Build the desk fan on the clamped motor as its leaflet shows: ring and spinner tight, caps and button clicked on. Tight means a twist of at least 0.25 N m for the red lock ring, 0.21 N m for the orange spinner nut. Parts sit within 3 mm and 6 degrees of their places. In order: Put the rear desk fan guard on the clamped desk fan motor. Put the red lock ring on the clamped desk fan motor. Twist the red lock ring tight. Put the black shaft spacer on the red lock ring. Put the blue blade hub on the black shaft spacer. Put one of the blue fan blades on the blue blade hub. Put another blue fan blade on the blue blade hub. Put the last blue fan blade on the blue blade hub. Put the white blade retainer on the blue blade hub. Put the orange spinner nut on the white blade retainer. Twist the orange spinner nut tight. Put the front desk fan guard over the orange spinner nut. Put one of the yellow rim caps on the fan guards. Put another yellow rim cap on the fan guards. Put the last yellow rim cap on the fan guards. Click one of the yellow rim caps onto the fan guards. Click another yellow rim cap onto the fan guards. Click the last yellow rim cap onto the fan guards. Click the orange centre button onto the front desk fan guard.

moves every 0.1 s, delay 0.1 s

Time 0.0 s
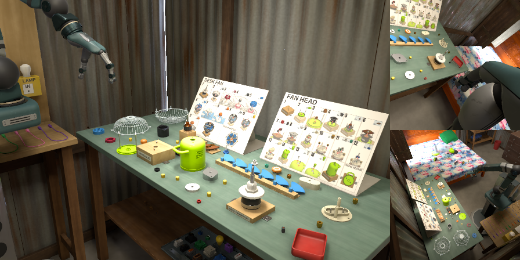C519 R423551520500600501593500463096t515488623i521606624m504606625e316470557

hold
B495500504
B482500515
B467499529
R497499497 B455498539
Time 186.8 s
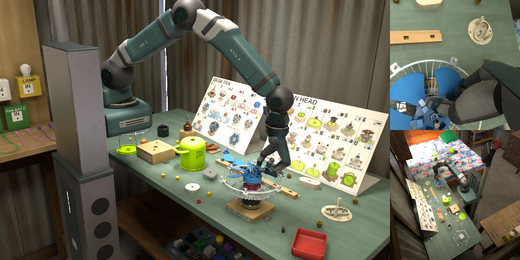C519 R550618488441580510579560486000t543535622i520542616m505540564e495505515

R499501500
R499502500500501499500t498501500
hold
R499502501500500500500t498502500
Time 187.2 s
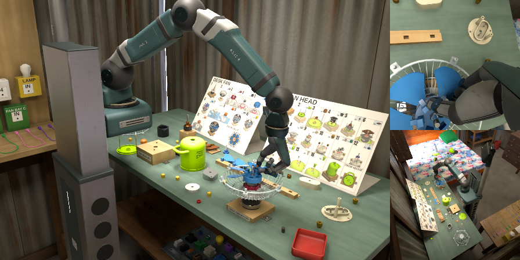C519 R549618488441580511579560486000t543534622i520542616m505540564e495505515

hold
Rt498503500
Rt499502500
hold
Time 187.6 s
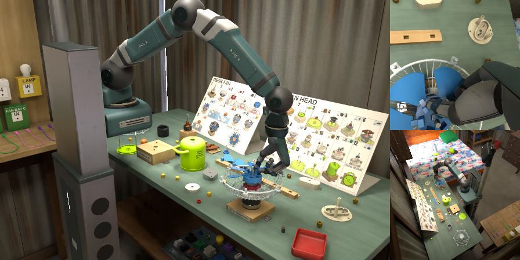C519 R549618488441580511578560486000t544534622i520542615m505540564e495505515

Rt501502500
hold
Rt501502499
Rt501502499
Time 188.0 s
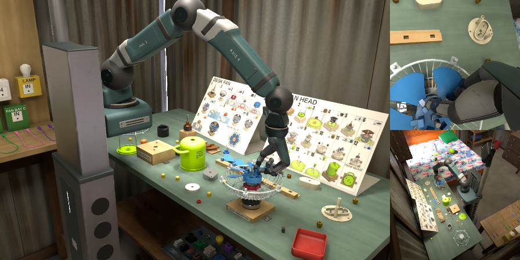C519 R549618488441580511578560486000t545534623i520542615m505540564e495505515

hold
Rt502500500
hold
hold
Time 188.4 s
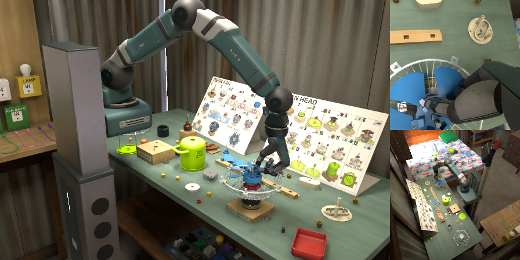C519 R549618488441580511578560486000t546533622i520541615m505540564e495505515

Rt502501499
hold
Rt502501499
hold
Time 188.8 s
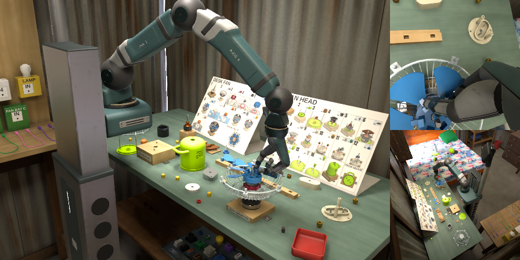C519 R549619488441580511579560486000t548533622i520541615m505540564e495505515

Rt502501499
Rt511502496
Rt511502496
Rt510501496
Rt501500499
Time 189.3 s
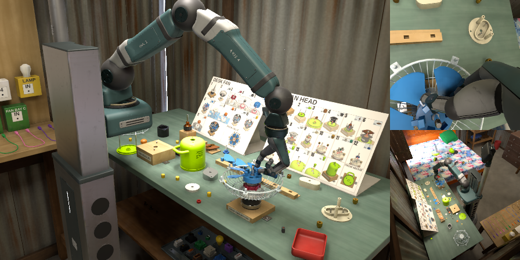C519 R549619488441580511579560486000t559535618i520541615m505540564e495505515

Rt497500501
hold
hold
R500499499
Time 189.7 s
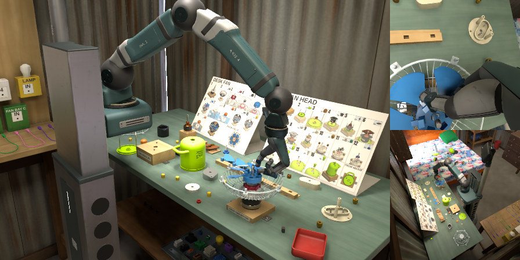C519 R549619488441580511579560486000t557535619i520541615m505540564e495505515

hold
R500497499
R500495500
R500493502
